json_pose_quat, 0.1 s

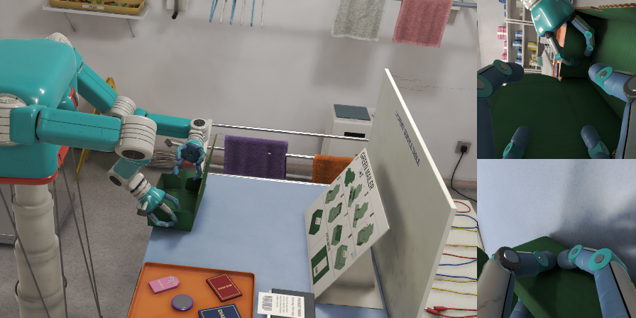R 452 -127 37, 72 -11 -69, -38 76 -52, 19, tips 0 -10 120, 11 0 120, 0 23 121, -20 0 121. L 486 58 113, -17 -97 -15, -76 22 -61, 79, tips 0 46 123, 46 0 123, 0 -46 123, -45 0 123. Base. Camera 481 -1591 1087, 9 87 -49, 99 -5 9
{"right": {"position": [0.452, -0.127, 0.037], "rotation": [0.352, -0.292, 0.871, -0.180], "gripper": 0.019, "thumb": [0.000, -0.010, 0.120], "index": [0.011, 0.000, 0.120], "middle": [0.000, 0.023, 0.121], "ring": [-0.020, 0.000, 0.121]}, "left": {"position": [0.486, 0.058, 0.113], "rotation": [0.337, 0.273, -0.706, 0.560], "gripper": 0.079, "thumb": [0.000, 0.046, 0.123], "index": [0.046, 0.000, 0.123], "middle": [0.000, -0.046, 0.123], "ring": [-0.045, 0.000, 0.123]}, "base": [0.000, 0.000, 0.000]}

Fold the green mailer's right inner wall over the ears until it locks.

{"right": {"rotation": [0.353, -0.292, 0.871, -0.181], "gripper": 0.004, "thumb": [0.000, -0.007, 0.119], "index": [0.009, 0.000, 0.119], "middle": [0.000, 0.020, 0.120], "ring": [-0.019, 0.000, 0.121]}, "left": {"position": [0.482, 0.059, 0.104], "rotation": [0.344, 0.277, -0.706, 0.553], "thumb": [0.000, 0.047, 0.123], "ring": [-0.046, 0.000, 0.123]}}
